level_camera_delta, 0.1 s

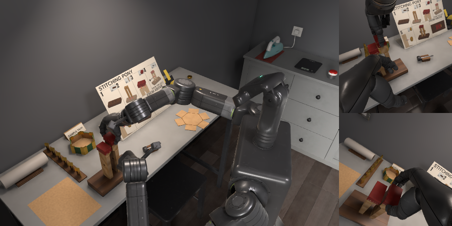R -232 772 830, -19 98 -1, -77 -14 63, 47, tips 15 15 124, 23 77 126, 6 77 125, -10 43 56, -22 42 51. L -111 819 720, 27 89 36, 69 8 -72, 66, tips 15 -6 124, 24 -88 126, 6 -87 125, -10 -40 66, -21 -40 59. Base. Camera 1000, 0 61 79, 100 0 0

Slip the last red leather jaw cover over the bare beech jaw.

R500500501500500500485t501518497i500492499m500492498r500500500l501500500 L499500501500500500501t500500500i500500500m500500500r500500500l500500500 B500500500
